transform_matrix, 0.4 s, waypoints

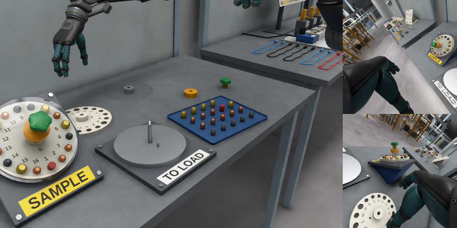R 573 -442 192, 0 0 -100, 93 36 0, 91, tips 15 -7 124, 23 98 126, 6 101 125, -10 40 67. L 499 94 436, 0 0 -100, -100 0 0, 96, tips 15 12 123, 21 -106 124, 4 -106 125, -13 -107 122. Base. Camera 1038 378 507, -65 -60 -47, -68 73 1
right matrix: -0.362 0.932 0.004 0.573 0.932 0.362 -0.003 -0.442 -0.004 0.003 -1.000 0.192; gripper: 0.091; thumb: 0.015 -0.007 0.124; index: 0.023 0.098 0.126; middle: 0.006 0.101 0.125; ring: -0.010 0.040 0.067
left matrix: 0.000 -1.000 0.000 0.499 -1.000 0.000 0.000 0.094 0.000 0.000 -1.000 0.436; gripper: 0.096; thumb: 0.015 0.012 0.123; index: 0.021 -0.106 0.124; middle: 0.004 -0.106 0.125; ring: -0.013 -0.107 0.122
base: 0.000 0.000 0.000

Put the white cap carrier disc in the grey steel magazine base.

right matrix: -0.362 0.932 0.004 0.572 0.932 0.363 -0.003 -0.443 -0.004 0.003 -1.000 0.119; gripper: 0.056; thumb: 0.015 0.013 0.124; index: 0.024 0.086 0.126; middle: 0.006 0.081 0.125
